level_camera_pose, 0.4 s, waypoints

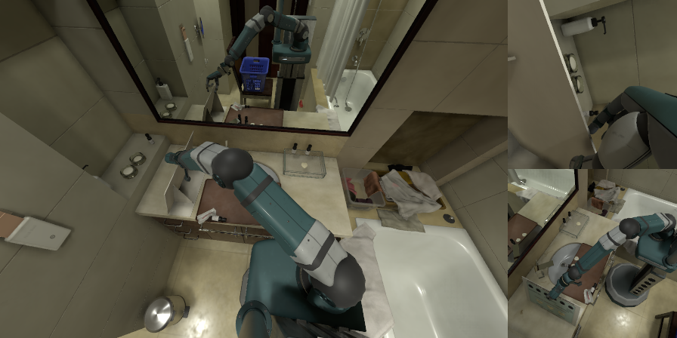R -386 697 546, -4 81 58, -98 -14 13, 22, tips 15 21 125, 15 73 125, 6 43 74. Base. Head 8 55. Camera 1754, 0 82 57, 100 0 0
R403674386496581558402486513022t500500500i500500500m500500500 B500500500 E500500

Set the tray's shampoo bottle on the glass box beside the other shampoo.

R404669386497582557402486515022
